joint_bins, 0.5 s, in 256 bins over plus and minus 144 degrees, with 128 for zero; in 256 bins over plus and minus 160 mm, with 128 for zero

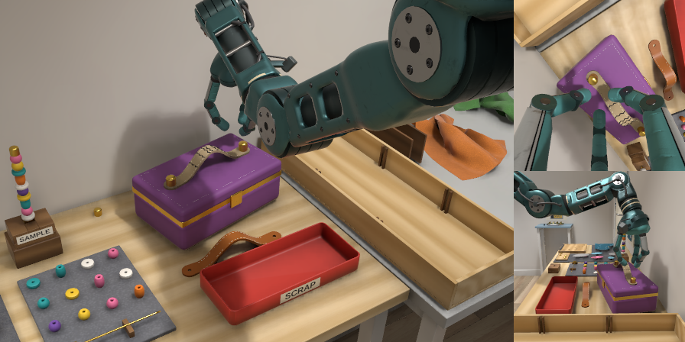R joints 25 45 65 -30 -83 -132, 570 -290 165, 0 0 -100, -23 97 0, 28, tips 0 -22 152, 19 11 153, -19 11 152. Torso joints 723. Base. Camera -95 508 754, 51 -66 -56, -78 -63 3

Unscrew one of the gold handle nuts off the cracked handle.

129 135 109 123 126 153 47 128 128 128 128 128 128 128 128 128 128 128 128 128
